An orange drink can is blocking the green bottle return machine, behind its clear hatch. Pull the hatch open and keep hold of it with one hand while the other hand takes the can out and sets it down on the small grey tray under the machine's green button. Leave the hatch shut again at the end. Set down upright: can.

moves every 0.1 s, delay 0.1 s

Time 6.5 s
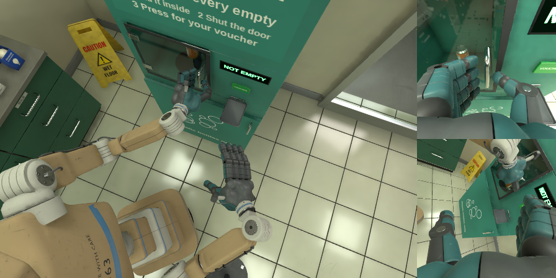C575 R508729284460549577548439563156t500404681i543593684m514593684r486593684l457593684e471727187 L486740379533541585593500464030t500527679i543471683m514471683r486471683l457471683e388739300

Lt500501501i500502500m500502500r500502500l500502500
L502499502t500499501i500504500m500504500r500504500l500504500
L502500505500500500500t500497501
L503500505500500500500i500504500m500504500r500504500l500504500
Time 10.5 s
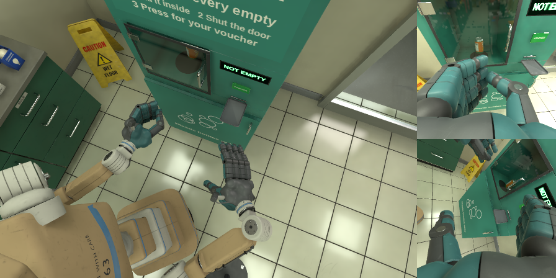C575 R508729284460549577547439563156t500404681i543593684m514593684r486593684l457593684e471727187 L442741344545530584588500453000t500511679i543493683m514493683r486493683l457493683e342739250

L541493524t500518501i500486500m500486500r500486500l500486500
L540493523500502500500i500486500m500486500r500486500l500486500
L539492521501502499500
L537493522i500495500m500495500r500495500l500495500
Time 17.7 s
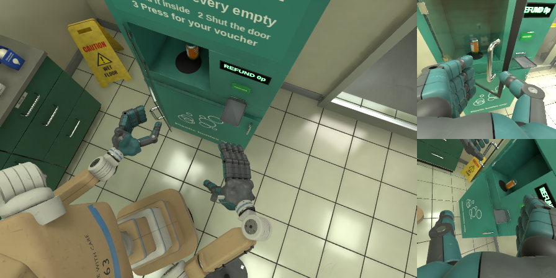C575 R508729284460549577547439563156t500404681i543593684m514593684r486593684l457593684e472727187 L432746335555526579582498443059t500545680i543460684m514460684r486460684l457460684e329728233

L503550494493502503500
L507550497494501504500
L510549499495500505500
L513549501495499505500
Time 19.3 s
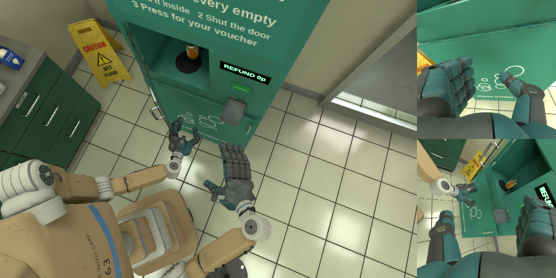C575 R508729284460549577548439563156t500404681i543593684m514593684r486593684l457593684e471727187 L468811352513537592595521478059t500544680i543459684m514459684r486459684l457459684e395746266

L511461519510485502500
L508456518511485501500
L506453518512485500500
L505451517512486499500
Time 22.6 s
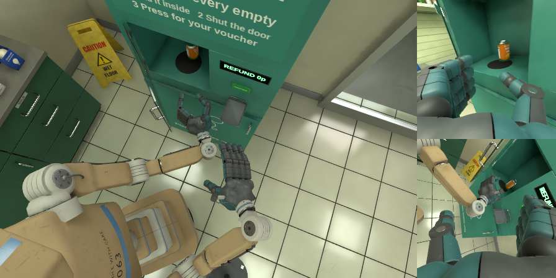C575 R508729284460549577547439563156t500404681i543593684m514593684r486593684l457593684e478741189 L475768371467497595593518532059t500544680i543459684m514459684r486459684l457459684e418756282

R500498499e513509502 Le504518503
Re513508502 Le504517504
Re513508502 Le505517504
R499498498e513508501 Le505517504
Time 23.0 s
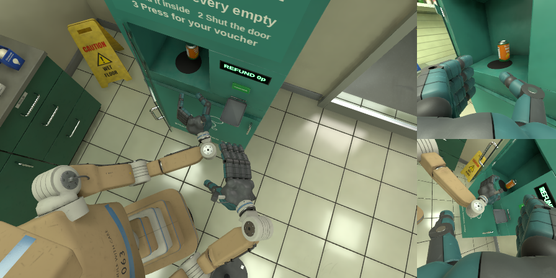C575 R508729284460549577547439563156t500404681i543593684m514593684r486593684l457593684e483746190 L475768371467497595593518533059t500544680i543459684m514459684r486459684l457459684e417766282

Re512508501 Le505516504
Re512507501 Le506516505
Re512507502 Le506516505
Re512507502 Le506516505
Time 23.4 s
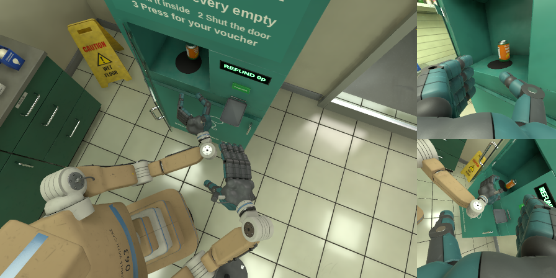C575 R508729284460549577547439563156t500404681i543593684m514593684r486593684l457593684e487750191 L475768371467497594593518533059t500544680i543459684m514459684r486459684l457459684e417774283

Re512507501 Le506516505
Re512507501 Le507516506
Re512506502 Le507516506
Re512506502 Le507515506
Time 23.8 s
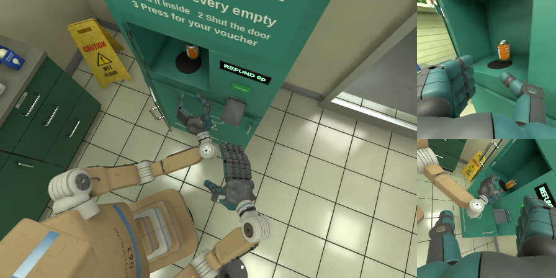C575 R508729284460549577548439564156t500404681i543593684m514593684r486593684l457593684e491754192 L475768371467497594593518533059t500544680i543459684m514459684r486459684l457459684e418783284

Re512506501 L498498498e508515506
Re512506501 L498498498e508515506
Re511505501 Le508515507
Re511505502 Le508515507
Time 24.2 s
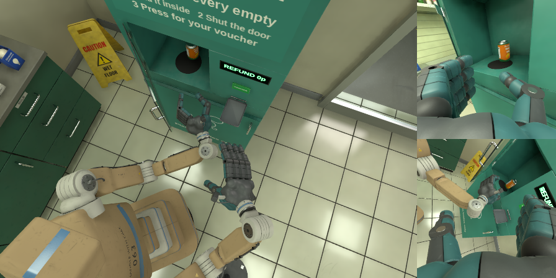C575 R508729284460549577547439564156t500404681i543593684m514593684r486593684l457593684e496758193 L475768371467497595593518533059t500544680i543459684m514459684r486459684l457459684e419791285

Re511505501 Le509515508
Re511505501 Le509515507
Re511505502 Le509514508
R499498499e510505502 Le510514508
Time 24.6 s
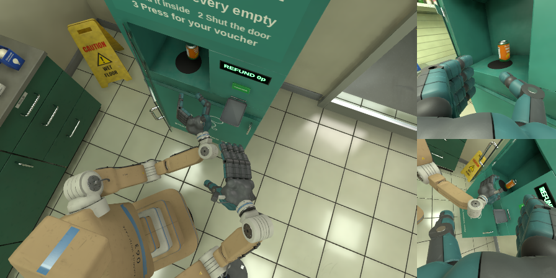C575 R508729284460549577547439564156t500404681i543593684m514593684r486593684l457593684e500761194 L474768371467497594593518533059t500544680i543459684m514459684r486459684l457459684e421799288

Re510504501 Le510514508
Re510504501 Le510513508
Re510505501 Le510513509
Re510505501 Le511513509
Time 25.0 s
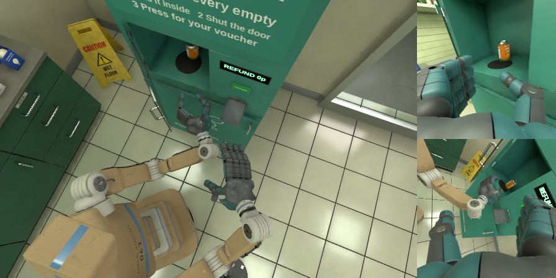C575 R508729284460549577547439564156t500404681i543593684m514593684r486593684l457593684e504763194 L475768371467497594593518533059t500544680i543459684m514459684r486459684l457459684e424806290

Re510505502 L499499499e511514509
Re509504502 Le511513509
R500499498e509504502 L499498498e511513509
Re508504501 Le511512509
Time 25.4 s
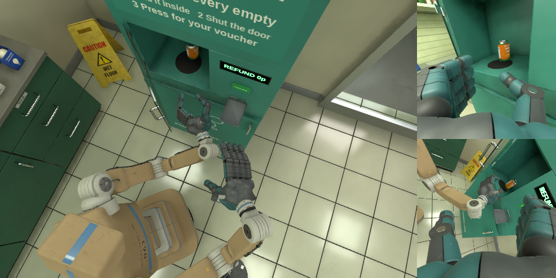C575 R508729284460549577547439564156t500404681i543593684m514593684r486593684l457593684e509765196 L475768371467497594593518533059t500544680i543459684m514459684r486459684l457459684e428814295

Re507504502 Le510510509
Re506503502 Le510509508
Re505503502 Le509508507
Re504503502 L499499499e508507507
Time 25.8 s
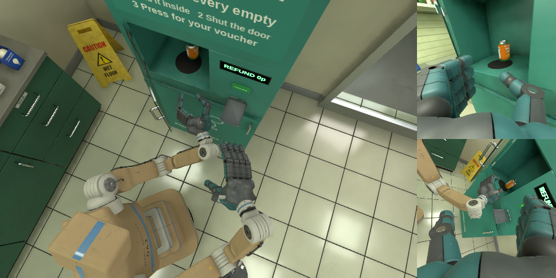C575 R508729284460549577547439564156t500404681i543593684m514593684r486593684l457593684e512766196 L475768371467497594593518533059t500544680i543459684m514459684r486459684l457459684e431818297

Re504503502 Le508506506
Re503503501 Le507505505
R499499499e503503501 Le507504505
Re503503501 Le506504505
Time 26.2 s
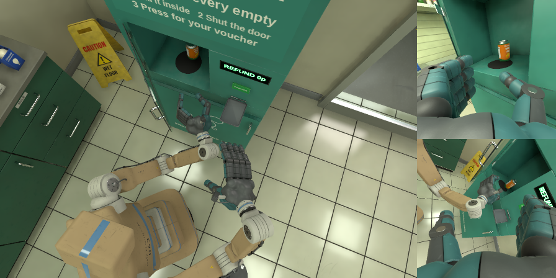C575 R508729284460549577547439563156t500404681i543593684m514593684r486593684l457593684e514767197 L475768371467497594593518533059t500544680i543459684m514459684r486459684l457459684e433822300

hold
Re502502501 Le505502503
R499499498 L499499498
Re502503501 Le504502502
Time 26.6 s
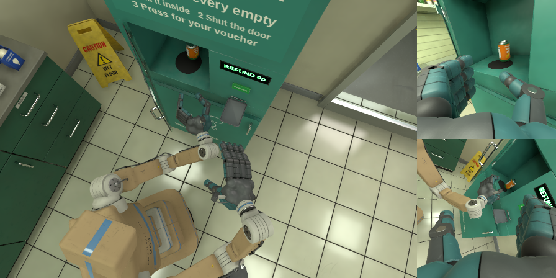C575 R508729284460549577547439564156t500404681i543593684m514593684r486593684l457593684e515768197 L474768371467497594593518533059t500544680i543459684m514459684r486459684l457459684e435824302

hold
hold
hold
hold
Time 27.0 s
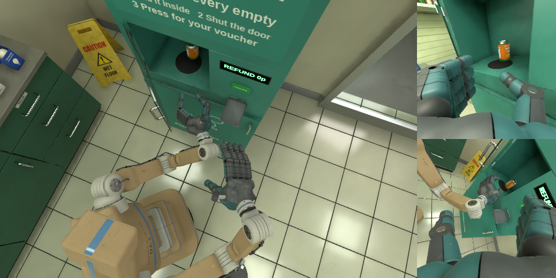C575 R508729284460549577547439563156t500404681i543593684m514593684r486593684l457593684e515768197 L474768371467497594593518533059t500544680i543459684m514459684r486459684l457459684e435825302

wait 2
R499498498 L499498499
Re501501501 Le504501502
L499497498
Re502502501 Le507502504
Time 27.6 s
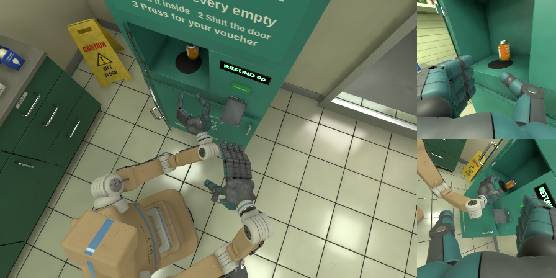C575 R508729284460549577547439563156t500404681i543593684m514593684r486593684l457593684e516768197 L474768371467497594593518533059t500544680i543459684m514459684r486459684l457459684e436825302

hold
Re503502502 Le507504505
Re503501502 L499496499500500499500e509504507
Re504503502 Le509505507
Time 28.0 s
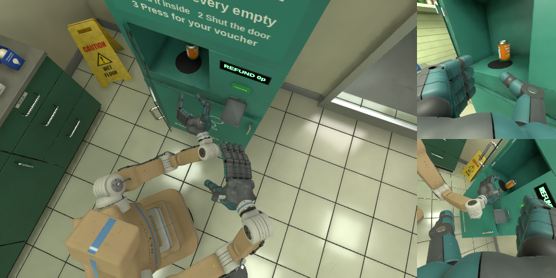C575 R508729284460549577547439563156t500404681i543593684m514593684r486593684l457593684e517769198 L474768371467497594593518533059t500544680i543459684m514459684r486459684l457459684e438827304

R499496499e503501502 Le509505507
Re504502502 Le509507507
Re504503502 Le510507508
Re504503502 Le510507508
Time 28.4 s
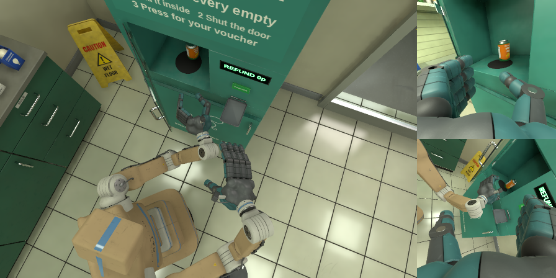C575 R508729284460549577547439564156t500404681i543593684m514593684r486593684l457593684e518769199 L474768371467497594593518533059t500544680i543459684m514459684r486459684l457459684e441830308

Re504503503 Le511507509
Re504504503 Le512508509
R499498498501500500500e504504503 Le512508510
Re504504503 Le512507510
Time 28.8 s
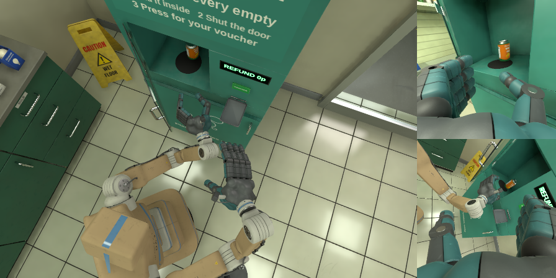C575 R508729284460549577547439564156t500404681i543593684m514593684r486593684l457593684e521770200 L475768371467498594593518533059t500544680i543459684m514459684r486459684l457459684e447834313

Re503503504 Le512507509
R498498499e503503504 Le512507509
Re502503504 Le512507509
Re502503504 Le512507509
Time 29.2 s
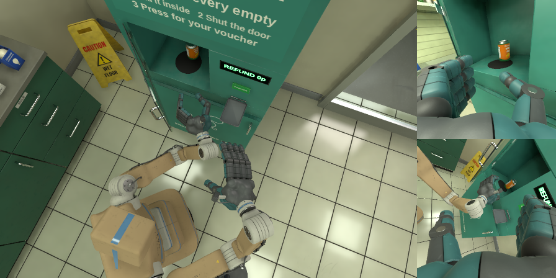C575 R508729284460549577547439563156t500404681i543593684m514593684r486593684l457593684e522771201 L474768371467498594593518533059t500544680i543459684m514459684r486459684l457459684e450836317

Re502503504 L499497498e512507509
Re502503504 Le512507509
Re501503504 Le512507508
Re501503504 Le511507508
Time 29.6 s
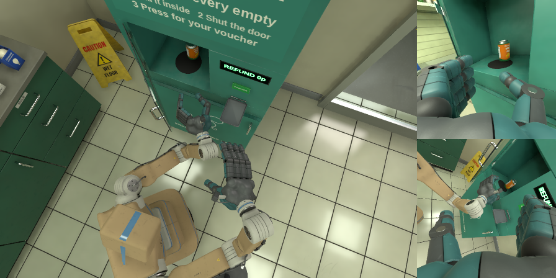C575 R508729284460549577547439563156t500404681i543593684m514593684r486593684l457593684e523771202 L474768371467498594593518533059t500544680i543459684m514459684r486459684l457459684e456838321

R499498498e501503504 Le511507507
Re500503504 Le511507507
Re500504504 Le511507507
Re499504504 L499498499e511507507
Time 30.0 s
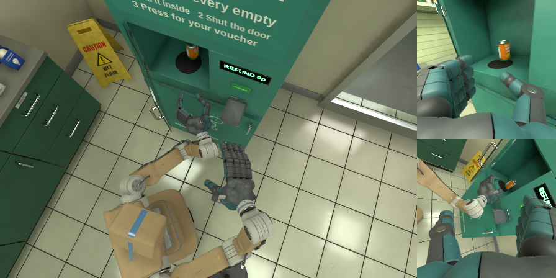C575 R508728284460549577547439563156t500404681i543593684m514593684r486593684l457593684e523772204 L474768371467498594593518533059t500544680i543459684m514459684r486459684l457459684e461840326

Re499503504 Le511507506
Re498503504 L499498498e511507505
Re498503504 L499498498e511507505
R499499498e498504504 Le511508505
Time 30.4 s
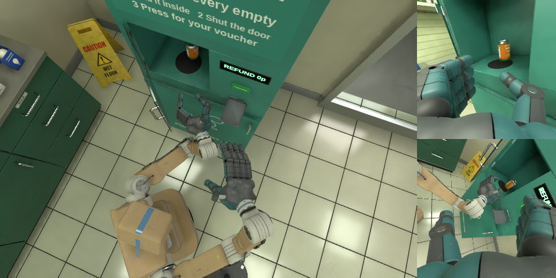C575 R508728284460549577547439563156t500404681i543593684m514593684r486593684l457593684e522772205 L474768371467498594593518533059t500544680i543459684m514459684r486459684l457459684e466841329

Re497503504 Le511507505
R499499499e496503503 Le511508504
Re495502503 L499498498e511508503
Re495502503 Le511508503
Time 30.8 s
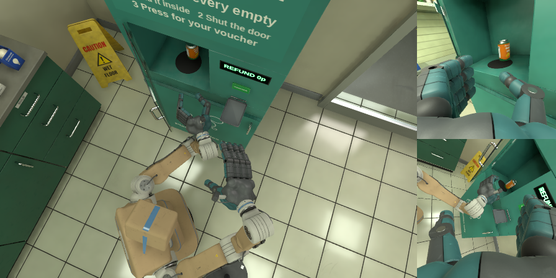C575 R508729284460549577547439564156t500404681i543593684m514593684r486593684l457593684e520772206 L474768371467498594593518533059t500544680i543459684m514459684r486459684l457459684e471842332

R499499498e495502502 Le510508502
Re496502501 L499498499e507508502
R499499498e496502501 Le506508501
Re497502501 Le505508500
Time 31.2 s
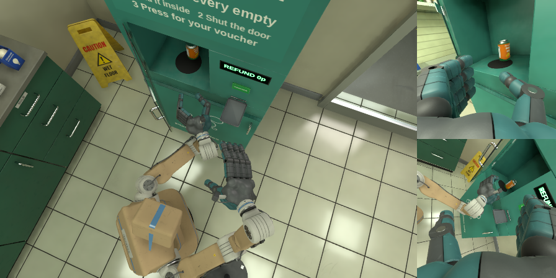C575 R508728284460549577547439563156t500404681i543593684m514593684r486593684l457593684e517772206 L474768371467498594593518533059t500544680i543459684m514459684r486459684l457459684e477843333

R500500499e498502501 Le504508500
Re498502501 L500499498
hold
R500500498 L500499499
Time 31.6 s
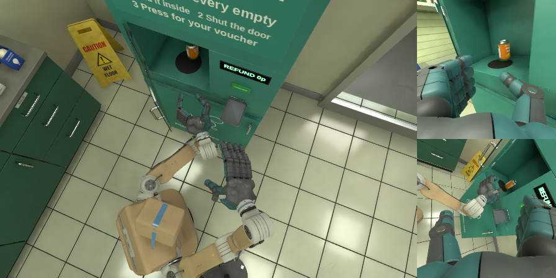C575 R508729284460549577547439563156t500404681i543593684m514593684r486593684l457593684e515771206 L474768371467498594593518533059t500544680i543459684m514459684r486459684l457459684e478843333

Re500502501 L499499499e500508500
hold
hold
hold
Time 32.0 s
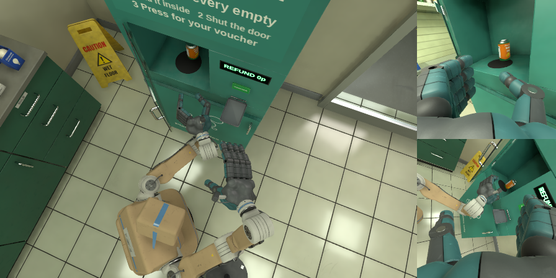C575 R508729284460549577547439563156t500404681i543593684m514593684r486593684l457593684e515772206 L475768371467498594593518533059t500544680i543459684m514459684r486459684l457459684e479844334

hold
hold
R483498512502497495500 L495490517503500500500t500503500i500496500m500496500r500496500l500496500
R465495524505493490500 L489482535506500500500t500509500i500491500m500491500r500491500l500491500
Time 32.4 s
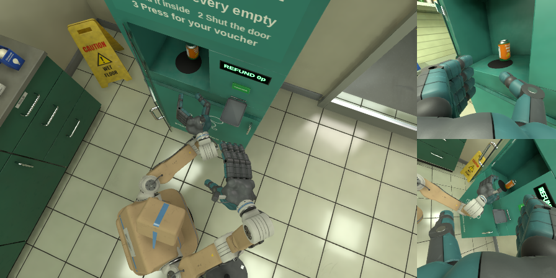C575 R508729284460549577547439563156t500404681i543593684m514593684r486593684l457593684e515771206 L474768371467497594593517533059t500544680i543459684m514459684r486459684l457459684e479844334

R455493532506492489500 L485482545504501498500t500512500i500488500m500488500r500488500l500488500
R459494530506493490500 L491484545502503498500i500491500m500491500r500491500l500491500
R463496528506494490500 L497486544500505497500
R462496528506494490500 L501491544497508496500
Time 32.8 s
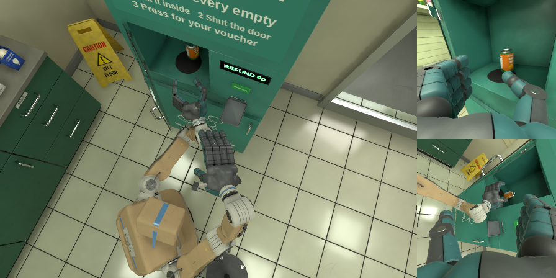C575 R489727298459549577528426562156t500404681i543593684m514593684r486593684l457593684e503768216 L470761392468493595594513533080t500554680i543448684m514448684r486448684l457448684e459835351

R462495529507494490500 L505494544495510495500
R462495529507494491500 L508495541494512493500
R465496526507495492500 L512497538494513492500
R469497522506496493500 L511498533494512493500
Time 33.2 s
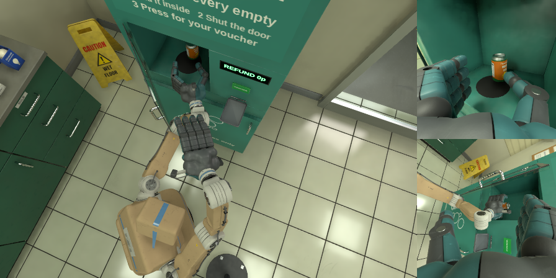C575 R475725310459548577512419557156t500404681i543593684m514593684r486593684l457593684e494766221 L472759409479502598598507520083t500556680i543447684m514447684r486447684l457447684e450829356

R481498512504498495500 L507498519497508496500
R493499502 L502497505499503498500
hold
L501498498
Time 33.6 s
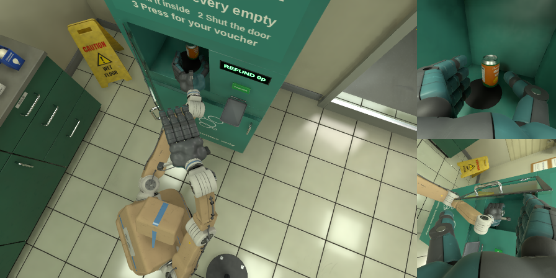C575 R466725317459547578504415553156t500404681i543593684m514593684r486593684l457593684e487764223 L475759419490508599600501510083t500556680i543447684m514447684r486447684l457447684e445825358

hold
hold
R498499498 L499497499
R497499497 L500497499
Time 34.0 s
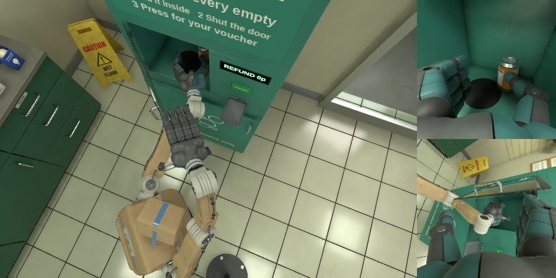C575 R466725317459547578504415553156t500404681i543593684m514593684r486593684l457593684e487764223 L475759419490508599600501510083t500556680i543447684m514447684r486447684l457447684e444825358

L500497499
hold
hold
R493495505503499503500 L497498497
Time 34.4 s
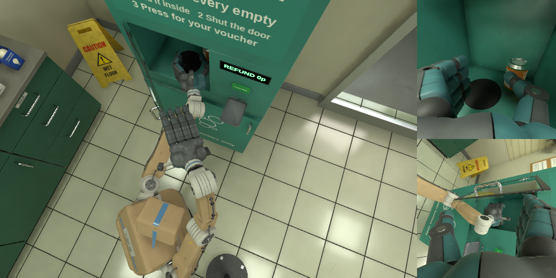C575 R465725317459547579504415553156t500404681i543593684m514593684r486593684l457593684e487765223 L476759419490508599600501510083t500556680i543447684m514447684r486447684l457447684e445825358

R488491511505499505500 L495498495
R489493510504500503500 L494497494499499500500
R494497505 L495497494
R498499502 L495498494499499499500
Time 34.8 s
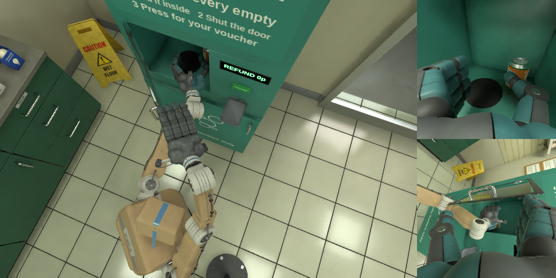C575 R462722321457541580508413549156t500404681i543593684m514593684r486593684l457593684e486765224 L474759418490509599599501510083t500556680i543447684m514447684r486447684l457447684e444825358

R499499501 L495498495
R497499500 L496497496
R497499500
hold
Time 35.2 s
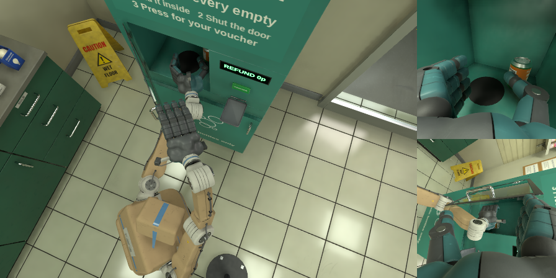C575 R462722322457540581508413548156t500404681i543593684m514593684r486593684l457593684e484764224 L472759416489510599599500511083t500556680i543447684m514447684r486447684l457447684e444824358

hold
hold
L500498499
Lt500501500
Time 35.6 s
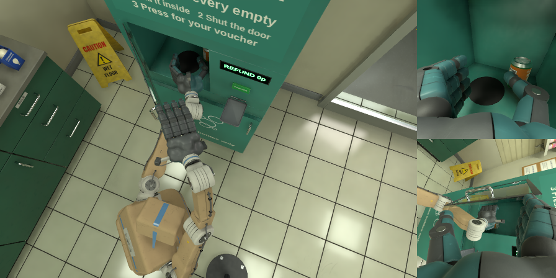C575 R462722323456540581508412547156t500404681i543593684m514593684r486593684l457593684e484764225 L472759416489510599599500511083t500556680i543447684m514447684r486447684l457447684e443824358

Ri500501500 Lt500511501i500489501m500489501r500489501l500489501
Lt500533498i500466498m500466498r500466498l500466498
Lt500550490i500453492m500453492r500453492l500453492
Lt500556481i500451486m500451486r500451486l500451486
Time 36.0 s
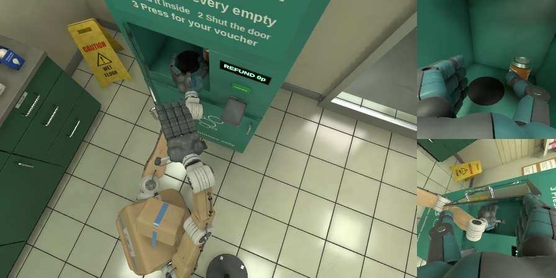C575 R462722323456539581508412547156t500404681i543593684m514593684r486593684l457593684e484764225 L472759416489510599599500511105t500566681i543434684m514434684r486434684l457434684e444824358

Ri500502499 Lt500542481i500463484m500463484r500463484l500463484
Lt500527485i500477488m500477488r500477488l500477488
Li500489493m500489493r500489493l500489493
hold
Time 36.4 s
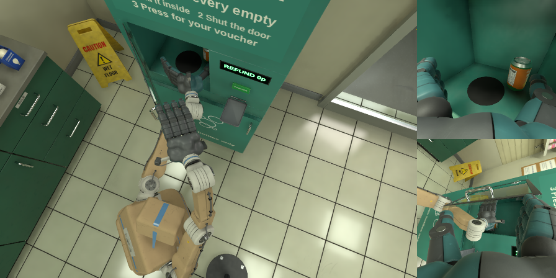C575 R462722323456539581508412547156t500404681i543592684m514592684r486592684l457592684e484764225 L472759416489510599599500511156t500617665i543383669m514383669r486383669l457383669e444824358

Ri500503499 Li500501501m500501501r500501501l500501501
Li500501501m500501501r500501501l500501501
Li500503502m500503502r500503502l500503502
Li500503502m500503502r500503502l500503502
Li500503502m500503502r500503502l500503502
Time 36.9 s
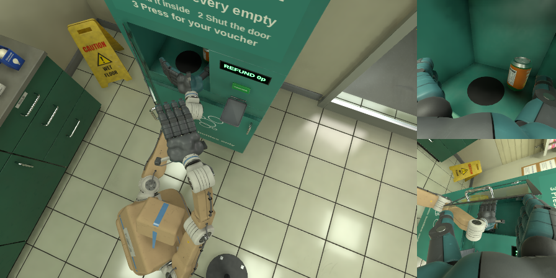C575 R462722323456539581508412547156t500404681i543593684m514593684r486593684l457593684e484765225 L472759416489510599599500511156t500623661i543382668m514382668r486382668l457382668e444824358

Li500503502m500503502r500503502l500503502
Li500503502m500503502r500503502l500503502
Ri500504499 Li500503502m500503502r500503502l500503502
Li500503502m500503502r500503502l500503502
Li500503502m500503502r500503502l500503502
Li500503502m500503502r500503502l500503502
Li500504502m500504502r500504502l500504502
Ri500503499 Li500504502m500504502r500504502l500504502
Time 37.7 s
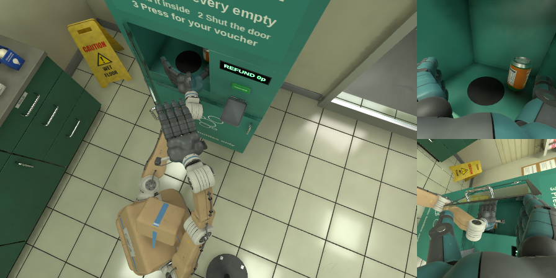C575 R462722323456539581508412547156t500404681i543593684m514593684r486593684l457593684e484765225 L472759416489510599599500511156t500623661i543388672m514388672r486388672l457388672e444824358

Ri500504498 L499498500i500504502m500504502r500504502l500504502
L502500509499499500500i500504502m500504502r500504502l500504502
L505501518498499500500i500504502m500504502r500504502l500504502
L508502520498500500500i500504502m500504502r500504502l500504502
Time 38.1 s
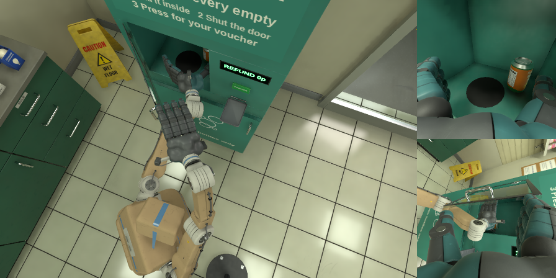C575 R462722323456539581508412547156t500404681i543593684m514593684r486593684l457593684e484765225 L473760419488511599599500512156t500623661i543392674m514392674r486392674l457392674e444824358

L508501518498500500500i500504502m500504502r500504502l500504502
L508500516i500504502m500504502r500504502l500504502
L508500514499500499500i500504502m500504502r500504502l500504502
R497502498 L507500513i500504502m500504502r500504502l500504502
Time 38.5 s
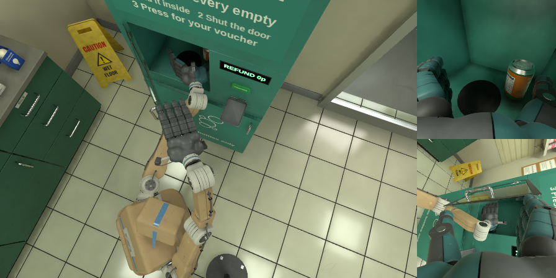C575 R462722323456539581508412547156t500404681i543593684m514593684r486593684l457593684e484765225 L477761428488514598599501512156t500623661i543397677m514397677r486397677l457397677e447823357

L505500512500501500500i500504502m500504502r500504502l500504502
L504500510500501500500i500504502m500504502r500504502l500504502
L504499508i500504502m500504502r500504502l500504502
L504499506499501500500i500504502m500504502r500504502l500504502
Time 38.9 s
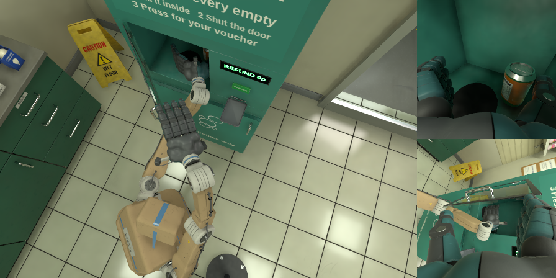C575 R462722323456539581508412547156t500404681i543594683m514594683r486594683l457594683e485765225 L480762434488516598599500512156t500623661i543401679m514401679r486401679l457401679e449822356

L503499506i500504502m500504502r500504502l500504502
Li500504502m500504502r500504502l500504502
Ri500503499 L500499500i500504501m500504501r500504501l500504501
Li500504501m500504501r500504501l500504501
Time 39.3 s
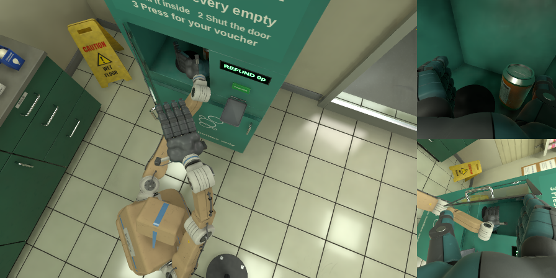C575 R462722323456539581508412547156t500404681i543594683m514594683r486594683l457594683e485765225 L481763436489517598599500511156t500623661i543406681m514406681r486406681l457406681e450821355

Li500504501m500504501r500504501l500504501
Li500504501m500504501r500504501l500504501
Li500504501m500504501r500504501l500504501
Li500504501m500504501r500504501l500504501
Li500504501m500504501r500504501l500504501
Ri500502499 Li500504501m500504501r500504501l500504501
Li500504501m500504501r500504501l500504501
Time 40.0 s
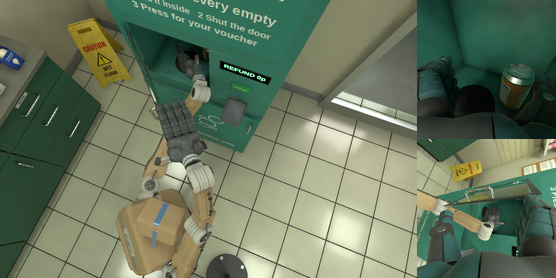C575 R462722323456539581508412547156t500404681i543594683m514594683r486594683l457594683e485765225 L481763436489517598599500511156t500623661i543414683m514414683r486414683l457414683e450821356

Li500504501m500504501r500504501l500504501
Li500504501m500504501r500504501l500504501
Li500504501m500504501r500504501l500504501
Li500504501m500504501r500504501l500504501
Li500504501m500504501r500504501l500504501
Li500504501m500504501r500504501l500504501
Li500504501m500504501r500504501l500504501
Li500504501m500504501r500504501l500504501
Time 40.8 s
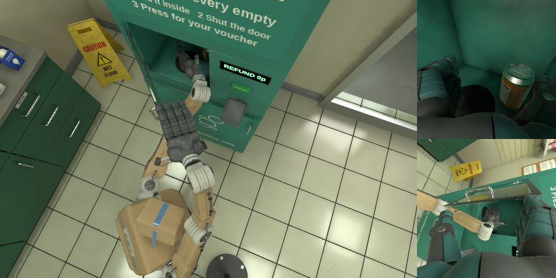C575 R462722323456539581508412547156t500404681i543594683m514594683r486594683l457594683e485765225 L481763436489517598599500511156t500623661i543423685m514423685r486423685l457423685e450822356

Li500504501m500504501r500504501l500504501
Li500504501m500504501r500504501l500504501
Li500504501m500504501r500504501l500504501
Li500504501m500504501r500504501l500504501
Ri500501499 Li500504501m500504501r500504501l500504501
Li500504501m500504501r500504501l500504501
Li500504501m500504501r500504501l500504501
Li500504501m500504501r500504501l500504501
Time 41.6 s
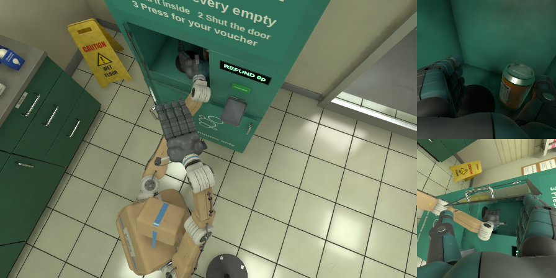C575 R462722323456539581508412547156t500404681i543593683m514593683r486593683l457593683e485765225 L481763436489517598599500511156t500623661i543432688m514432688r486432688l457432688e450821356

Li500504500m500504500r500504500l500504500
Li500504500m500504500r500504500l500504500
Ri500501500 Li500504500m500504500r500504500l500504500
Li500504500m500504500r500504500l500504500
Li500504500m500504500r500504500l500504500
Li500504500m500504500r500504500l500504500
Li500504500m500504500r500504500l500504500
Li500504500m500504500r500504500l500504500
